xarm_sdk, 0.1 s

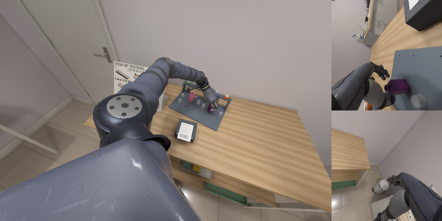R 352 -437 485, 0 0 -100, 100 0 0, 96, tips 15 -12 123, 21 106 124, 4 106 125, -13 107 122, -28 104 102. L 623 400 92, 49 -6 -87, 12 99 0, 47, tips 15 -16 124, 23 -78 125, 7 -78 125, -10 -40 66, -21 -39 59. Base. Head 63 51. Camera 85 68 685, 29 56 -77, 89 -46 0
right.set_servo_cartesian([351.8, -437.1, 485.4, -180.0, 0.0, 90.0])
right.set_gripper_position(850)
right.move_thumb(14.9, -12.0, 123.1)
right.move_index(21.1, 105.7, 124.2)
right.move_middle(3.9, 106.3, 125.3)
right.move_ring(-12.6, 106.7, 121.6)
right.move_little(-28.2, 104.4, 102.2)
left.set_servo_cartesian([622.6, 400.1, 92.0, -179.7, 29.9, 173.3])
left.set_gripper_position(420)
left.move_thumb(14.9, -16.0, 124.2)
left.move_index(23.4, -78.3, 125.4)
left.move_middle(6.6, -78.5, 125.3)
left.move_ring(-10.2, -40.3, 65.8)
left.move_little(-21.2, -39.4, 59.1)
base.move(0.0, 0.0, 0.0)
head.move(62.7, 50.7)

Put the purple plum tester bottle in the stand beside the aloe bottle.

right.set_servo_cartesian([351.6, -437.0, 485.5, -180.0, 0.0, 90.0])
left.set_servo_cartesian([631.2, 399.1, 76.9, -179.8, 30.0, 173.3])
left.set_gripper_position(425)
left.move_thumb(15.1, -15.5, 124.2)
left.move_index(23.4, -78.7, 125.4)
left.move_middle(6.5, -78.7, 125.3)
left.move_ring(-10.2, -40.2, 65.7)
left.move_little(-21.5, -39.4, 58.5)
base.move(0.1, 0.0, 0.0)
head.move(62.5, 50.7)
